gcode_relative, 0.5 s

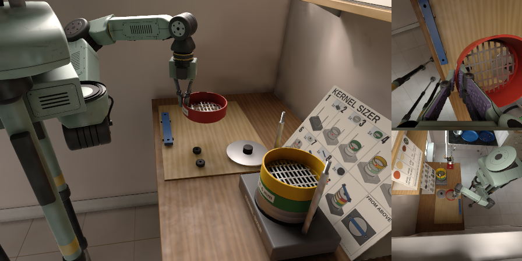R 549 62 189, 0 1 -100, 81 -58 -1, 6. Base. Camera 176 -667 593, 42 73 -54, 87 -50 1

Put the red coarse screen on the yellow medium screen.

G91 G1 X-32.2 Y-110.8 Z32.8 A0.1 B-0.1 C0.4 S0.4
